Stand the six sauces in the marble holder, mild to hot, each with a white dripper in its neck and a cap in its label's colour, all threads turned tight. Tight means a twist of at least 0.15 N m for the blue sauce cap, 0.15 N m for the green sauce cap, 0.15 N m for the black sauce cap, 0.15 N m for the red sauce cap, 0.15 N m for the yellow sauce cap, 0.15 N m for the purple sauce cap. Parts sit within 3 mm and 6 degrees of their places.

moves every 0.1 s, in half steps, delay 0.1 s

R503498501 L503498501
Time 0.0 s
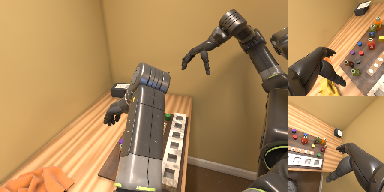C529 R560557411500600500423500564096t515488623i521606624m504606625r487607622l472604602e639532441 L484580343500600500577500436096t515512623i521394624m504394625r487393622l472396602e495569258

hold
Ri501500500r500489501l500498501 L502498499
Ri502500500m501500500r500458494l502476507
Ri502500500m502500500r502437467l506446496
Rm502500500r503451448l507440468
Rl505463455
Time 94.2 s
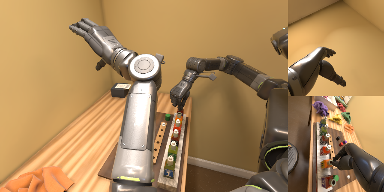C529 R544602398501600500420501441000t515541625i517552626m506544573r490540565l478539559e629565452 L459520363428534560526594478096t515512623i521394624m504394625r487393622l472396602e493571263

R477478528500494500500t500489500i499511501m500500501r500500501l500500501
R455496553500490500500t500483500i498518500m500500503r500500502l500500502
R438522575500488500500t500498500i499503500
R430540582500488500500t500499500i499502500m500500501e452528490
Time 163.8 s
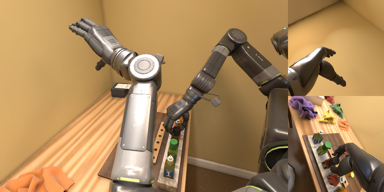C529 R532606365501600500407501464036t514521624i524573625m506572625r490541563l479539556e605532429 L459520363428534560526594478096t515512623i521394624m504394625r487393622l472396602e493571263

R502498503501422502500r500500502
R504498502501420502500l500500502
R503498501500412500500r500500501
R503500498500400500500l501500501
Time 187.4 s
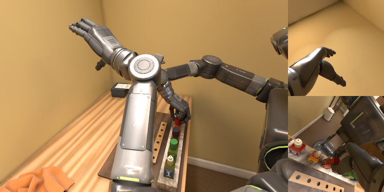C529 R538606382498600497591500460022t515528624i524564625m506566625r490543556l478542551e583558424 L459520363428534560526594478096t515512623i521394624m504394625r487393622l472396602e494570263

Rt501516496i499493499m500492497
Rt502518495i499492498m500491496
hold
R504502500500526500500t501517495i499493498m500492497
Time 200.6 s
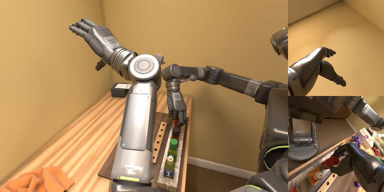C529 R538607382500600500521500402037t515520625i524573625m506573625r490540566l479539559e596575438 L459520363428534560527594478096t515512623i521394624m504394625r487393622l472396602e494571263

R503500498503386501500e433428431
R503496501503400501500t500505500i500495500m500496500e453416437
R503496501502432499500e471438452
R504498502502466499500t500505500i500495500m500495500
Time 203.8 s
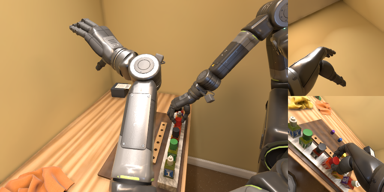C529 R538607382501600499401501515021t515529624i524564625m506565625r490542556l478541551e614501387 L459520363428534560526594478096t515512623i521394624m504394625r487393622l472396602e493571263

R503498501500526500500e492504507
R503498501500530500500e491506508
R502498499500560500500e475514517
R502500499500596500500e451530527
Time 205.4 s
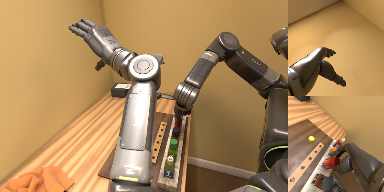C529 R537607382499600499529501596020t509529624i524562625m507567625r490543556l478541551e585531406 L459520363428534560527594478096t515512623i521394624m504394625r487393622l472396602e493570263

R504500500
hold
Rt508513497i499495499m500492498e497510507
Rt500501500i500499500m501499500
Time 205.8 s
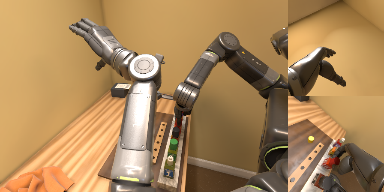C529 R538607381499600500529500596020t511529624i524562625m506567625r490543556l478541551e584531406 L459520363428534560526594478096t515512623i521394624m504394625r487393622l472396602e493570263

Rt499499500i500501500m501501500e495516510
Rt499499500i500502500m500502500
Rt500499500i500502500m500502500
R503498501t500498500i500502500m500503500
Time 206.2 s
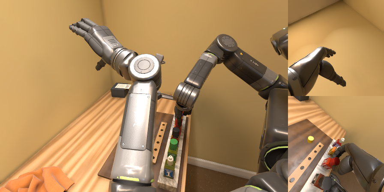C529 R538607382499600500530501595024t509526624i525564625m507569626r490543556l478541551e584533408 L459520363428534560526594478096t515512623i521394624m504394625r487393622l472396602e493571263

Rt502492500i499509500m500507500r500499502l500499502
Rt504492500i499509500r500500504l501498505
Rt504495500i499507500m499503500r500499504l500499504
Rt503499500i500503500r500497504
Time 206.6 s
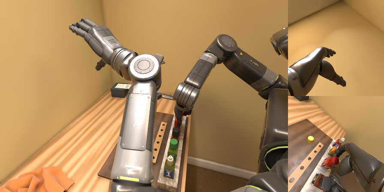C529 R538607382499600500530501595038t511520624i524572625m507575626r490542558l478540553e584533408 L459520363428534560526594478096t515512623i521394624m504394625r487393622l472396602e493571263

Rt502500500r500498504l500500502
Rr500499505
hold
Rl501500502e498506504
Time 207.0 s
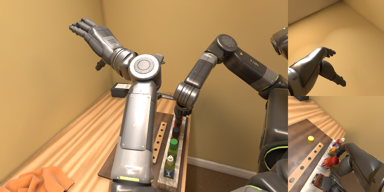C529 R538607382499600500530501595041t514519624i524575625m506575626r490540564l478540557e584533408 L459520363428534560526594478096t515512623i521394624m504394625r487393622l472396602e493571263

R503496501e495514508
R503494501e496514509
R503484501l500500501e496518512
R500458500500498500500e499514514
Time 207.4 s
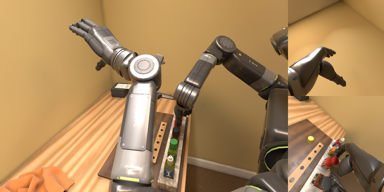C529 R538607382499600500530501595041t515519624i524575625m506575626r490540566l479540558e583535409 L459520363428534560526594478096t515512623i521394624m504394625r487393622l472396602e493571263

R484450505500482500500e504504511
R450462514500450500500e513480499
R424484520500422500500l501499501e514480501
R412500525501412502500e509502515
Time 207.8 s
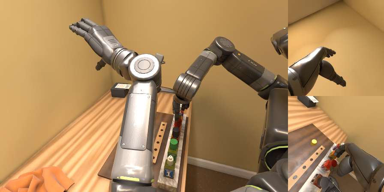C529 R533599383500600499514501599041t515519624i524575625m506575626r490540566l478540559e585535411 L459520363428534560526594478096t515512623i521394624m504394625r487393622l472396602e493571263

R411512526501408502500e506530536
R411522526499408503500
R410526524499408503500
R410530524499408503500
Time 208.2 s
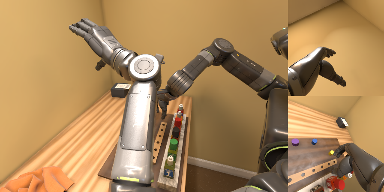C529 R514601388501600499451501587041t515519624i524575625m506575626r490540566l479539560e586539417 L459520363428534560526594478096t515512623i521394624m504394625r487393622l472396602e493571263

R410536524499408503500e496560533
R412540525499410503500
R417546522500416504500
R424554520499424503500
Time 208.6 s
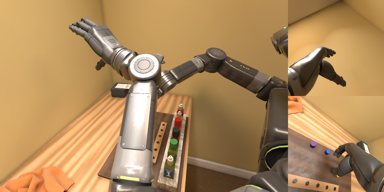C529 R495609393502600499408502540041t515519624i524575625m506575626r490540566l479539560e585551424 L459520363428534560526594478096t515512623i521394624m504394625r487393622l472396602e494570263

R434558519499432503500
R453558515498450504500
R474554507498470504500
R489532502499488503500
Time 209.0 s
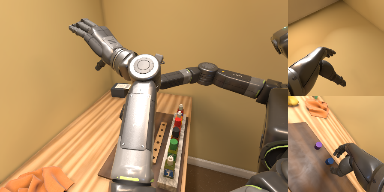C529 R481621397502600500400502493041t515519624i524575625m506575626r490540566l479539560e580568422 L459520363428534560527594478096t515512623i521394624m504394625r487393622l472396602e494570263

hold
hold
hold
hold
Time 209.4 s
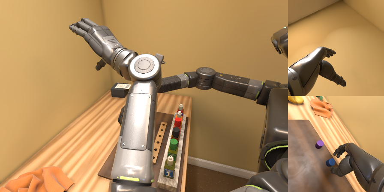C529 R479625397501600499401501488041t515519624i524575625m506575626r490540566l479539560e579572421 L459520363428534560526594478096t515512623i521394624m504394625r487393622l472396602e494570263

R502512499501500502500
R503526498e497510499
R503530498e497512499
R503522501t500503500i500497500m500496499e499512498
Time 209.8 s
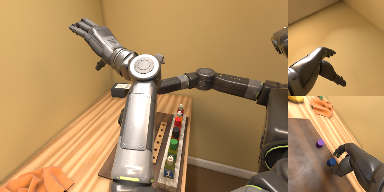C529 R479627397501600500401501488041t515519624i524575625m506575626r490540566l479539560e579573421 L459520363428534560526594478096t515512623i521394624m504394625r487393622l472396602e494570263

R503514501t500502500i500499500m500498499e498510497
R503508501t501508499i499496500m500496499r500500499l500501498
Rt501500500i499500500m500501500r500501500l500501500
Rt500506499i500497499m500497499r500500499l500500499
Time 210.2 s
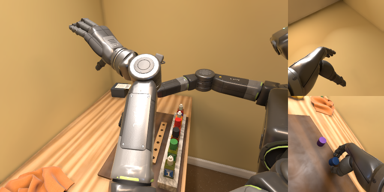C529 R479632397500600500401500488035t515522624i524572625m506572625r490540566l479539559e578575421 L459520363428534560526594478096t515512623i521394624m504394625r487393622l472396602e494570263

Rt500500501i501499500m500499500r500500501l500500501
Rt500504500i500498500r500499500
Rt501510498i499495499m500496499r500500497l500500498
Rt500498500i500500501m500499501r500501500l501500500
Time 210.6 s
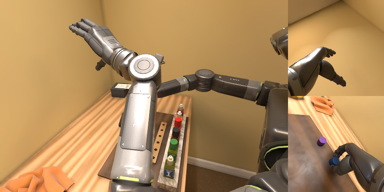C529 R479632397500600500401500488030t515525624i524570625m506571625r490540566l479539560e578575421 L459520363428534560526594478096t515512623i521394624m504394625r487393622l472396602e494570263

Ri501502501r500500501
Rt499493501m500501501r500500502l500500501
Rt500497501
Rt500503500i500496500m500497500
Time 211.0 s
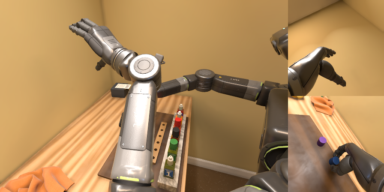C529 R479632397500600500401500488031t515524624i524570626m506570625r490540566l479539559e578575421 L459520363428534560526594478096t515512623i521394624m504394625r487393622l472396602e494570263

Rt500506500i500493500m500495500
Rt500506500i500493500m500495500
Rt500505500i500493500m500495500
Rt500504499i499497499m500498499
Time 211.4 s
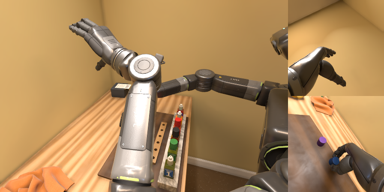C529 R479632397500600500401500488024t515526625i524565626m506566626r490540566l478539559e578575421 L459520363428534560526594478096t515512623i521394624m504394625r487393622l472396602e494570263

Rt501511497i499494498m500496498r500500498l501500499
Rt502518495i498492497m500493497r500500497l501500497
Rt502520494i498490497m500492497r500500497
R503492498500498500500t502520494i498489497m500491497r500500497l501500497
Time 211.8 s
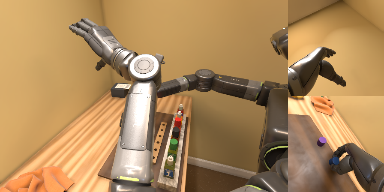C529 R479632397500600500401500488022t515527624i524564626m506565625r490540564l479539558e578575421 L459520363428534560526594478096t515512623i521394624m504394625r487393622l472396602e494570263

R509470492501492502500r500500497
R516442481501482502500r500500497l500500498
R530420456500460500500r500500497l500500498
R545412431499440498500
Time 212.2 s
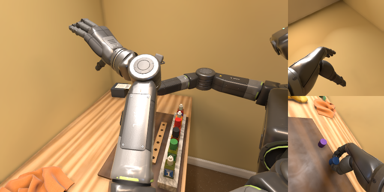C529 R480628396500600500401500484021t515528624i524564626m507565625r490540561l479539555e579573423 L459520363428534560526594478096t515512623i521394624m504394625r487393622l472396602e494570263

R557414416500426500500r500501497l500501498e500480500
R562418409500416500500e494484490
R564426401500410500500e483490475
R565432398499408498500r499501499l500501499e473488460
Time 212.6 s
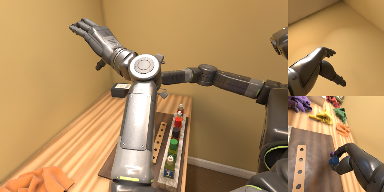C529 R491609379500600501422500437021t515528624i524564626m507565625r490541557l479540552e580568423 L459520363428534560526594478096t515512623i521394624m504394625r487393622l472396602e494570263

R568438396499406498500e469468449
R570442395499406498500e469446437
R572450391499404498500r500502499l500501499e465450423
R570460392499404498500e461464409
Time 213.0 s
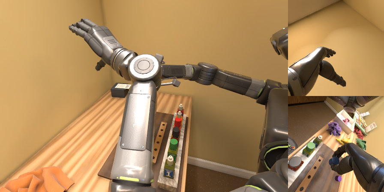C529 R504596358499600501478501402021t515528624i524564626m507565625r490541557l478541552e575561414 L459520363428534560526594478096t515512623i521394624m504394625r487393622l472396602e493571263

R569480393499404498500e461480400
R563500403499412498500e465498404
R543528436499442498500e472516435
R521542473500474500500
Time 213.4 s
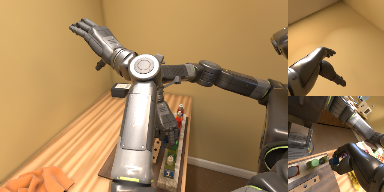C529 R517592336499600500544500410021t515528624i524564626m507565625r490543556l478542551e568556396 L459520363428534560526594478096t515512623i521394624m504394625r487393622l472396602e493570263

R509534495
R504514500
hold
R503500498
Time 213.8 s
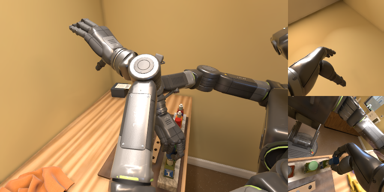C529 R520599332500600500554500416021t515528624i524564626m507565625r490543556l478542551e566560394 L459520363428534560526594478096t515512623i521394624m504394625r487393622l472396602e493570264

hold
hold
hold
R503504501501500495500
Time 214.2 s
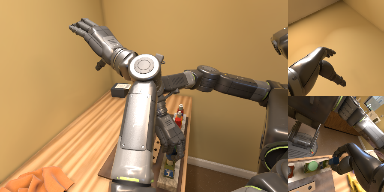C529 R520599332500600500554500416021t515528624i524564626m507565625r490543556l478542551e566560393 L459520363428534560526594478096t515512623i521394624m504394625r487393622l472396602e493570263

R503510501502500492500
R503516501
R503520501502500499500
R503522501
